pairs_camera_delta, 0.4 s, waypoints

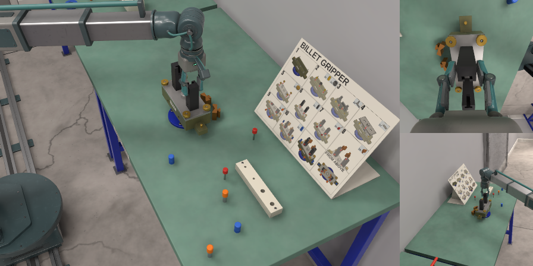R -24 -142 1306, 0 69 73, -90 32 -31, 39. Base. Camera 1027, 0 -69 -73

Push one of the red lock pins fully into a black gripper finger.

position x=+0 y=-6 z=-7 rotation rx=-0.1 ry=-0.1 rz=+0.1 grip=-1 | base forward=+0 left=+0 turn_left=+0.0
